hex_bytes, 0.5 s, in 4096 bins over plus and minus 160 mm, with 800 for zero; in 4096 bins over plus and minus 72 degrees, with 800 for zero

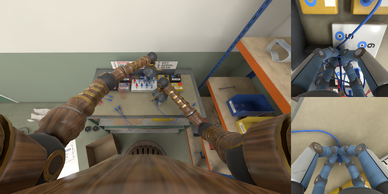R 126 879 458, 0 100 0, 5 0 100, 8, tips 0 -13 175, 10 -1 173, 4 15 176, -15 -4 177. L 37 834 684, -4 100 4, 71 6 -70, 6, tips 0 13 179, 13 -1 179, 0 -13 179, -13 -1 179. Base. Head 0 60. Camera 919, 0 87 50, 100 0 0

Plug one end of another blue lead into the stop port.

800800800800800800E7280079881B8777FC82A80C89482675F7EA82C800800800800800800FFF800800800800800800800800800800800800800800800800800
